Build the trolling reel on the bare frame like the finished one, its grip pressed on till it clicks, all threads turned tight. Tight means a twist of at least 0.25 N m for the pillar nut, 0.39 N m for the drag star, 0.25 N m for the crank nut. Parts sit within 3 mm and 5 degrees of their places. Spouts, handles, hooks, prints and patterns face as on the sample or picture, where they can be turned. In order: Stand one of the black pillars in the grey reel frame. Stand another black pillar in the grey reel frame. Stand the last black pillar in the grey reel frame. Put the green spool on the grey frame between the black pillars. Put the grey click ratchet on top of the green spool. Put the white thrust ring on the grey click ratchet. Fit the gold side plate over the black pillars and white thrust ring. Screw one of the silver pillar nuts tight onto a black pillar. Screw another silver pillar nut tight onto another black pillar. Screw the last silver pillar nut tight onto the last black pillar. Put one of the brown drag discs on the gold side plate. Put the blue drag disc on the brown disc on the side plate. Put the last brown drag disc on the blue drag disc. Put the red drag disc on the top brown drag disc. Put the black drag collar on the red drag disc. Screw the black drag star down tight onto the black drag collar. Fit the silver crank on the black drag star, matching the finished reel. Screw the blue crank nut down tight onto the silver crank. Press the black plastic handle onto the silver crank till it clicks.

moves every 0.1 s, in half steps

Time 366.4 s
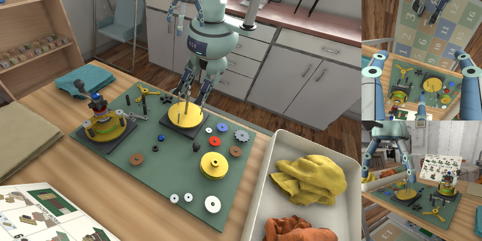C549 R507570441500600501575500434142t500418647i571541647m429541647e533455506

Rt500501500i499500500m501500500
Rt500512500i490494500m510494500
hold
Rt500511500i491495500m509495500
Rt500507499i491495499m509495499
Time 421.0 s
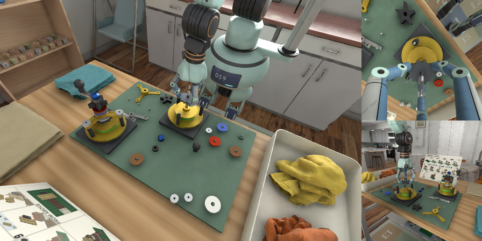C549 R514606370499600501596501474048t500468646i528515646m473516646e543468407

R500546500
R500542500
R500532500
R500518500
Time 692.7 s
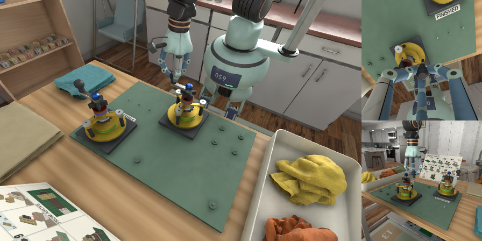C549 R500587377498600499485501599021t500483646i518510645m485509645e546461419

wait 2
R500498502t500515493i481489490m518489490
R500502502t500499500i499500500m501500500
Rt500498500i502501500m498501500
Rt500496500i503502500m497502500
Rt500493500i505503500m494504500
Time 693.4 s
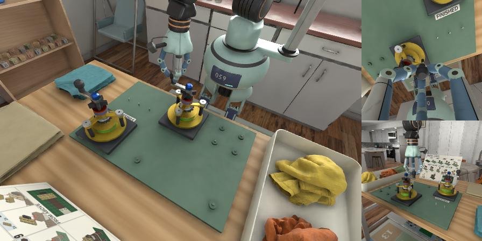C549 R500587377498600499485501599026t500479646i520511646m483510646e546461419

R500502500t500492500i506504500m493504500
Rt500494500i503502500
R500498500t500498500
R500488500m499500500
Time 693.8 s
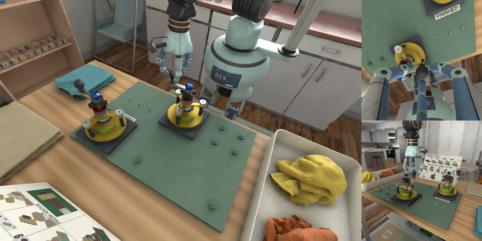C549 R500587377498600499485501599040t500472646i524514646m476514646e546461419

R500474500m500500501
R500452500m500500501
R502434500i500500501
R502426500
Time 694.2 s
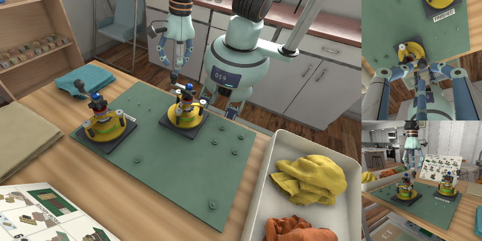C549 R500575377498600498484501599040t500472646i524514646m476514647e551458424

R500430500
R500448500
R500468500
R500486500
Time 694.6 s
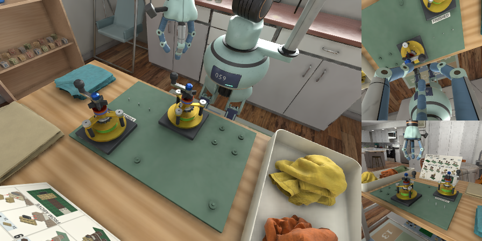C549 R500565377498600498484501599040t500472646i524514647m476514647e556456429

R500496500
hold
hold
hold
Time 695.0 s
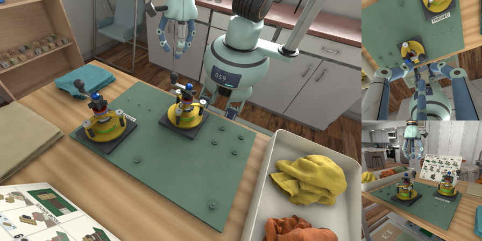C549 R500565377498600499484501599040t500472646i524514647m476514647e556456429

hold
hold
hold
hold
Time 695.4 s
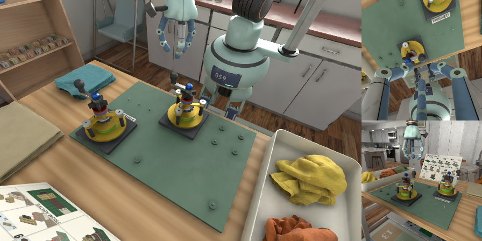C549 R500565377498600499484501599040t500472646i524514647m476514647e556456429

done
